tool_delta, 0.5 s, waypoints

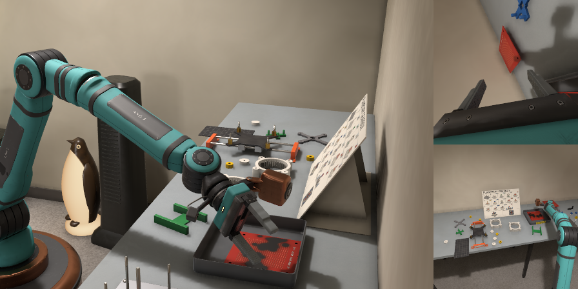R 102 561 927, 57 41 -71, -27 91 31, 89. Base. Camera 687, 1 35 94, 100 -2 0

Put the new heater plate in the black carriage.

R526467556515509505500 B500500500
